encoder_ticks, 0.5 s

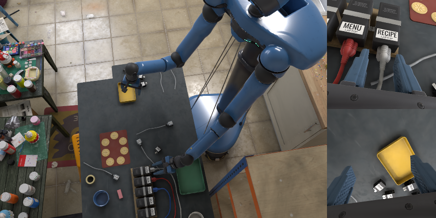R joints 4 27 91 0 -111 132, 601 -247 189, 12 0 -99, 70 -71 9, 94. L joints 9 23 53 -132 35 -62, 714 216 35, 75 -32 -58, -39 -92 0, 43. Torso joints 736. Base. Camera 877 561 1781, -22 -34 -91, -85 53 0
2090,2353,3087,2054,785,3550,94,2148,2305,2649,550,2447,1342,43,736,0,0,2048

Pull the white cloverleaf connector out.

2090,2353,3087,2054,785,3550,94,2139,2346,2560,598,2410,1288,43,736,0,0,2048
